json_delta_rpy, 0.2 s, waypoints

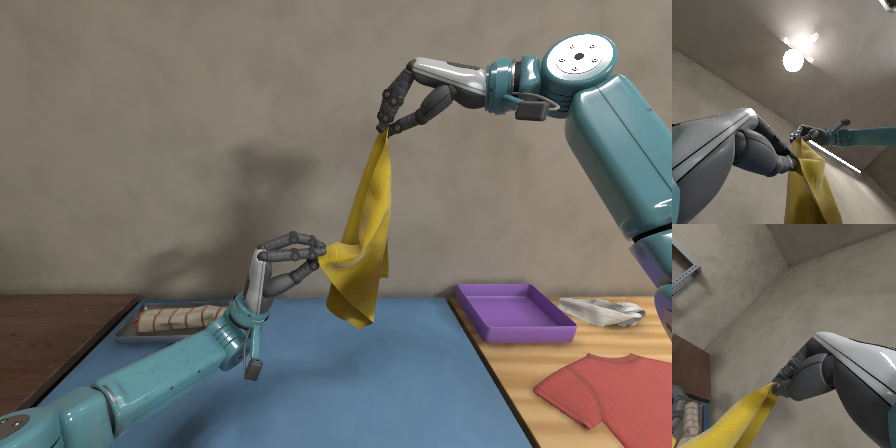R 677 -70 1289, 34 65 -68, 31 60 74, 0, tips 12 39 125, 18 47 124, 3 48 125. L 638 28 1105, 18 -94 30, 6 -30 -95, 0, tips 14 -39 125, 19 -49 125, 5 -50 125. Base. Head 0 20. Camera 200 0 1312, 94 0 -34, 0 -100 0

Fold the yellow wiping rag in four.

{"right": {"position": {"x": 1.4, "y": -30.9, "z": -19.1}, "rotation": {"roll": 1.5, "pitch": -1.0, "yaw": -1.4}, "thumb": {"thumb_x": 4.9, "thumb_y": 20.4, "thumb_z": -7.4}, "index": {"index_x": 1.2, "index_y": -10.3, "index_z": -4.2}, "middle": {"middle_x": 1.0, "middle_y": -5.1, "middle_z": -2.8}}, "left": {"position": {"x": 1.1, "y": 6.1, "z": 20.7}, "rotation": {"roll": 6.1, "pitch": 0.9, "yaw": 0.8}, "thumb": {"thumb_x": 2.9, "thumb_y": -20.8, "thumb_z": -7.7}, "index": {"index_x": 0.2, "index_y": 12.0, "index_z": -4.9}, "middle": {"middle_x": -0.3, "middle_y": 4.4, "middle_z": -2.3}}, "base": {"forward": 0.0, "left": 0.2, "turn_left": 0.0}}
